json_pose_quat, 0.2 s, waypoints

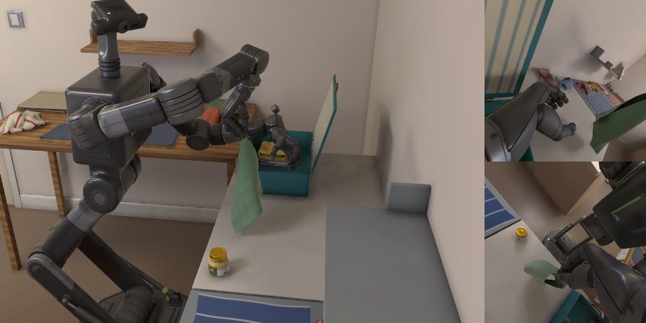R 424 -64 349, 33 9 -94, -91 -25 -34, 0, tips 13 43 124, 22 48 125, 4 53 126, -12 47 122, -28 49 110. L 525 138 172, -29 -92 -26, -96 30 0, 45, tips 15 -17 124, 21 -77 125, 4 -77 125, -13 -77 122, -28 -79 109. Base. Camera 648 -1471 951, -14 89 -44, 99 16 0
{"right": {"position": [0.424, -0.064, 0.349], "rotation": [0.137, -0.784, 0.596, -0.105], "gripper": 0.000, "thumb": [0.013, 0.043, 0.124], "index": [0.022, 0.048, 0.125], "middle": [0.004, 0.053, 0.126], "ring": [-0.012, 0.047, 0.122], "little": [-0.028, 0.049, 0.110]}, "left": {"position": [0.525, 0.138, 0.172], "rotation": [0.490, 0.471, -0.638, 0.360], "gripper": 0.045, "thumb": [0.015, -0.017, 0.124], "index": [0.021, -0.077, 0.125], "middle": [0.004, -0.077, 0.125], "ring": [-0.013, -0.077, 0.122], "little": [-0.028, -0.079, 0.109]}, "base": [0.000, 0.000, 0.000]}

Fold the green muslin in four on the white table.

{"right": {"thumb": [0.021, 0.082, 0.101], "index": [0.018, 0.026, 0.113], "middle": [0.005, 0.039, 0.119]}, "left": {"position": [0.508, 0.105, 0.170], "rotation": [0.485, 0.494, -0.604, 0.395], "gripper": 0.035, "thumb": [0.015, -0.022, 0.124], "index": [0.021, -0.072, 0.125], "middle": [0.004, -0.072, 0.125], "ring": [-0.013, -0.072, 0.122], "little": [-0.028, -0.074, 0.109]}, "base": [0.000, 0.000, 0.001]}
